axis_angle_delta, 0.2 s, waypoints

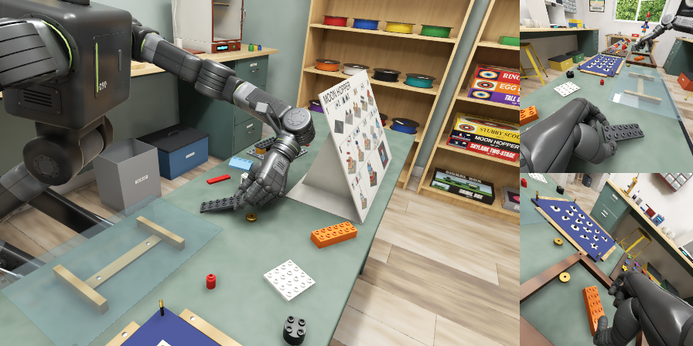R 76 -733 816, 0 -1 -100, 94 -35 0, 25, tips 16 19 106, 16 75 107, 6 43 74, -10 40 66, -21 39 60. L 458 -201 790, -64 -6 -76, -10 100 0, 15, tips 15 -26 125, 15 -69 125, 7 -44 67, -10 -42 59, -21 -41 54. Base. Camera 492 -760 1173, 1 87 -49, 100 3 8

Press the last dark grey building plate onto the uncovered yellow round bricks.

right position: 0.0 0.0 0.0; gripper: 2.4; thumb: 0.0 0.0 0.0; index: 0.0 0.0 0.0; middle: 0.0 0.1 -0.1; ring: 0.0 0.0 0.0; little: 0.0 0.0 0.0
left position: 0.3 0.0 -1.4; rotation: 0.10 -0.99 0.05 4.6; gripper: 0.0; thumb: 0.0 -0.9 -0.2; index: 0.1 0.9 -0.2; middle: 0.0 0.0 0.0; ring: 0.0 -0.1 -0.1; little: 0.0 0.0 -0.1
base: 0.0 0.0 0.0
